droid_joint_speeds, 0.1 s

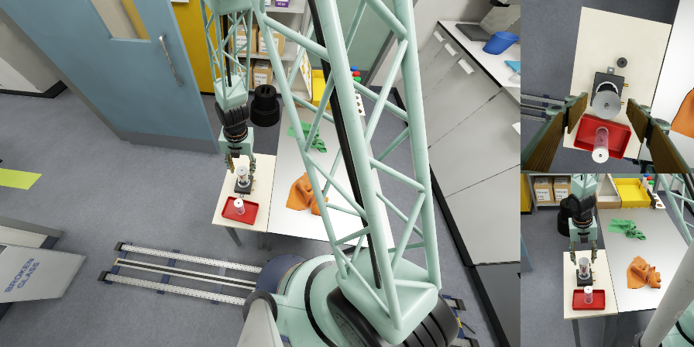R joints -40 40 128 0 12 -143, 484 378 166, 0 0 -100, 5 -100 0, 80. Torso joints 256. Camera 47 221 870, 52 8 -85, 15 -99 0

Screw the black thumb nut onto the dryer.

[0.17, -0.06, -0.17, -0.03, 0.20, 0.03, 0.70, 0.000]
